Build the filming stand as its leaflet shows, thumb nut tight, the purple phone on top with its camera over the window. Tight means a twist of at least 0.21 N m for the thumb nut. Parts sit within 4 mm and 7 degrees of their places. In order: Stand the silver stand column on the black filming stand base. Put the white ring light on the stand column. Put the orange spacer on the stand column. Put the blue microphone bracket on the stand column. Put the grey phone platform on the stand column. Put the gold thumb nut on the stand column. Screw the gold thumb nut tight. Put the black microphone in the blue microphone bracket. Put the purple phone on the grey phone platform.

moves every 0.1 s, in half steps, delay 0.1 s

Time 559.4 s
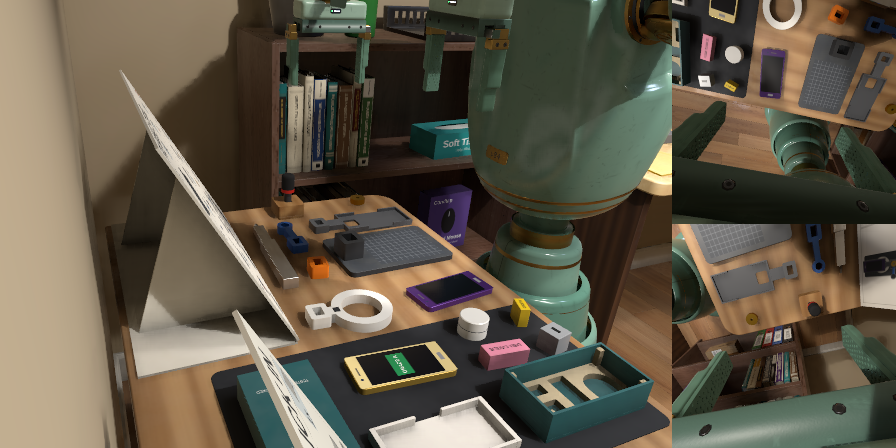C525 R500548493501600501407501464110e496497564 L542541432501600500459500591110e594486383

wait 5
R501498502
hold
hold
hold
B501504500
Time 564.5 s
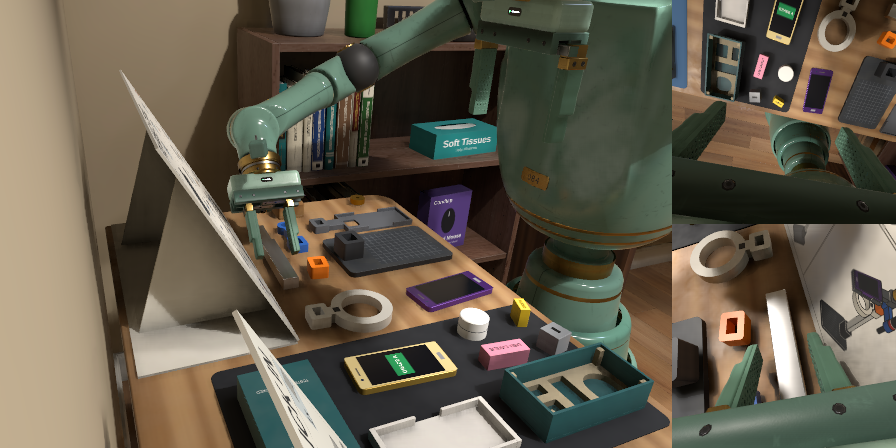C525 R484606441527570434407500463046e514549532 L552541401501600500457500590110e605486353

R500506500500500500466
hold
hold
hold
R503498501
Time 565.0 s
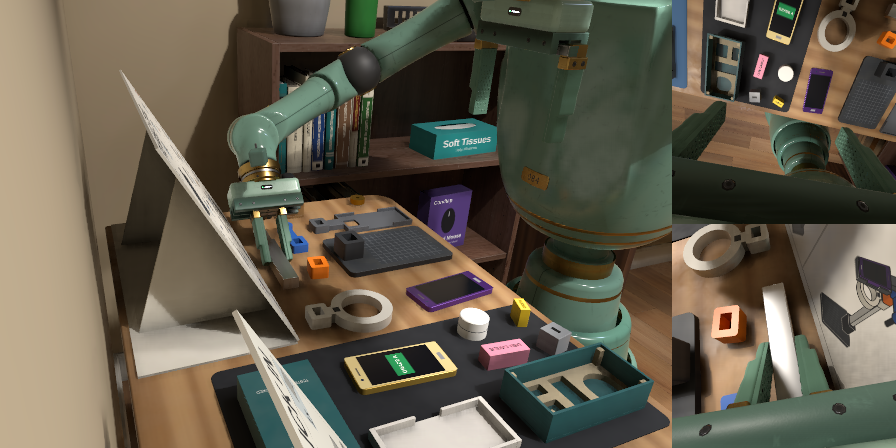C525 R484608441527570434407500463023e514549532 L552541401501600500457500590110e605486353

R503486501
R502470499503502501500
R503460501511510504500
R507460506520520506500
R512464508532532508500
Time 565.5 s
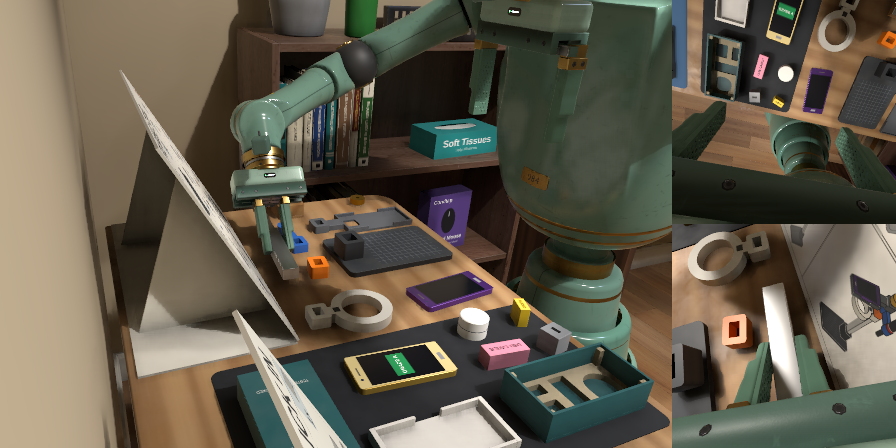C525 R485601442520576438405500470023e511545537 L552541401501600500457500590110e605486353

R516468511543542508500e478456505
R518468512548546505500
R519468514549546503500
R522468515548546499500
R526468515548546494500
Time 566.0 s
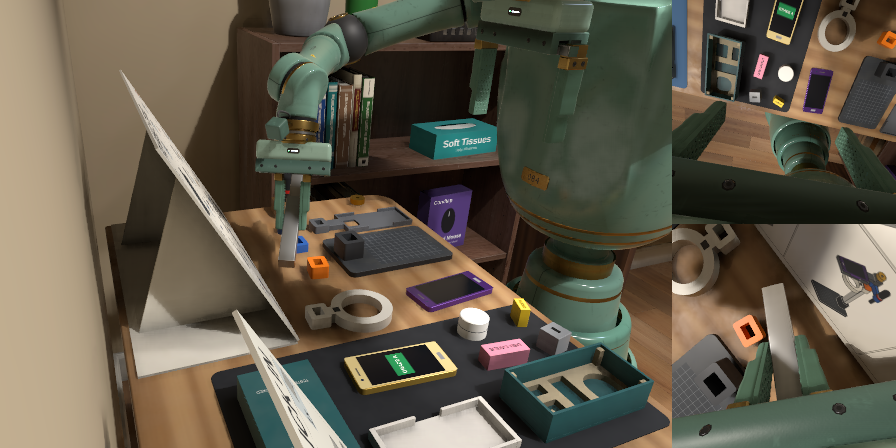C525 R490593445498596471401501510023e506532532 L552541401501600500457500590110e605486353

R529464516550546489500
R531462515550548485500
R532464514546548480500
R534466513544546476500
R533470512543546473500
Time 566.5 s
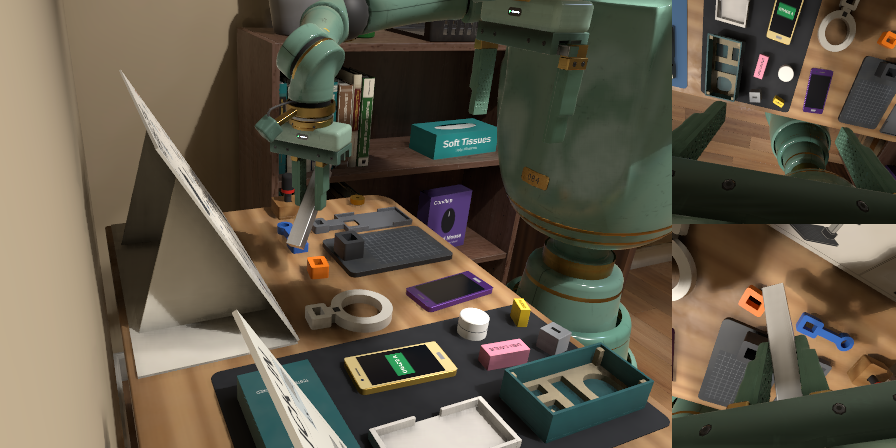C525 R498585450509599513414501551023e505520513 L552541401501600500457500590110e605486353

R534474509541546469500
R539480509536546467500
R544484507532546464500
R544494505530544463500
R538500503525542463500
